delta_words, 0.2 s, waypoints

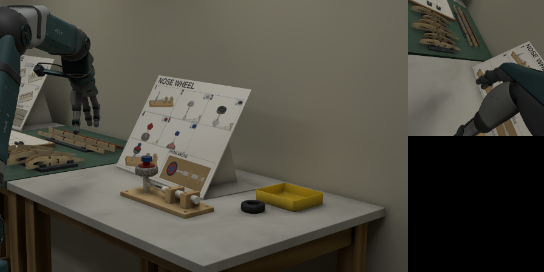R -292 290 1663, 0 100 0, 16 0 99, 96, tips 15 -12 123, 21 106 124, 4 106 125. Base. Camera 1314, 0 18 98, 100 -2 0

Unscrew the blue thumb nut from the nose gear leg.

R right 4 down 2 away 2 tipaway 0t500500500 B539499460
